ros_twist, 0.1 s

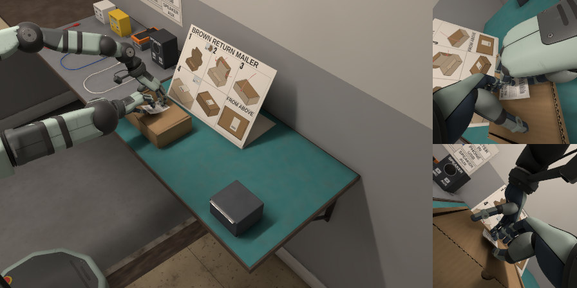R 625 5 959, 62 0 -79, 78 -2 62, 21, tips 13 21 105, 17 55 105, 3 55 105, -10 56 102. L 659 38 950, -10 12 -99, -64 75 16, 81, tips 12 10 103, 18 -89 104, 3 -90 106, -11 -90 102. Base. Camera 109 -966 1868, 46 53 -72, 76 -65 1

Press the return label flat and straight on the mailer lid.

right_twist: {linear: {x: -0.048, y: -0.066, z: 0.022}, angular: {x: 0.07, y: 0.53, z: -0.02}}
right_gripper: {position: 0.041}
right_thumb: {thumb_x: -0.003, thumb_y: -0.033, thumb_z: 0.000}
right_index: {index_x: 0.000, index_y: 0.036, index_z: 0.000}
right_middle: {middle_x: 0.000, middle_y: 0.036, middle_z: 0.000}
right_ring: {ring_x: 0.000, ring_y: 0.036, ring_z: 0.000}
left_twist: {linear: {x: 0.000, y: 0.000, z: 0.000}, angular: {x: 0.00, y: 0.00, z: 0.00}}
left_gripper: {position: 0.081}
left_thumb: {thumb_x: 0.000, thumb_y: 0.000, thumb_z: 0.000}
left_index: {index_x: 0.000, index_y: 0.000, index_z: 0.000}
left_middle: {middle_x: 0.000, middle_y: 0.000, middle_z: 0.000}
left_ring: {ring_x: 0.000, ring_y: 0.000, ring_z: 0.000}
cmd_vel: {linear: {x: 0.000, y: 0.000}, angular: {z: 0.00}}
